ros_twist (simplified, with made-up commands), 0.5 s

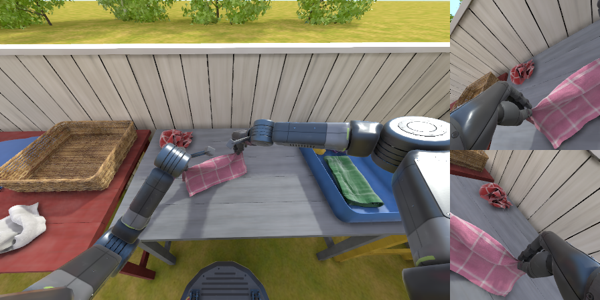R 562 -55 906, 9 3 -100, 91 41 9, 0, tips 16 37 126, 22 51 126, 5 51 126, -13 47 122, -28 49 110. L 466 160 907, 9 3 -100, -93 -35 -9, 0, tips 18 -43 125, 23 -55 127, 5 -46 123, -13 -47 122, -28 -49 109. Base. Head 0 43. Camera 96 0 1383, 70 0 -71, 0 -100 0

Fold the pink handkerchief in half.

right_twist: {linear: {x: 0.010, y: -0.034, z: 0.049}, angular: {x: 0.04, y: -0.09, z: -0.18}}
right_gripper: {position: 0.000}
right_thumb: {thumb_x: 0.000, thumb_y: 0.000, thumb_z: 0.000}
right_index: {index_x: 0.000, index_y: 0.000, index_z: 0.000}
right_middle: {middle_x: 0.000, middle_y: 0.000, middle_z: 0.000}
right_ring: {ring_x: 0.000, ring_y: 0.000, ring_z: 0.000}
right_little: {little_x: 0.000, little_y: 0.000, little_z: 0.000}
left_twist: {linear: {x: 0.066, y: -0.012, z: 0.052}, angular: {x: 0.03, y: -0.10, z: -0.24}}
left_gripper: {position: 0.000}
left_thumb: {thumb_x: 0.000, thumb_y: 0.000, thumb_z: 0.000}
left_index: {index_x: 0.000, index_y: 0.000, index_z: 0.000}
left_middle: {middle_x: 0.000, middle_y: 0.000, middle_z: 0.000}
left_ring: {ring_x: 0.000, ring_y: 0.000, ring_z: 0.000}
left_little: {little_x: 0.000, little_y: 0.000, little_z: 0.000}
cmd_vel: {linear: {x: 0.000, y: 0.000}, angular: {z: 0.000}}
head: {pan: 0.00, tilt: 0.00}
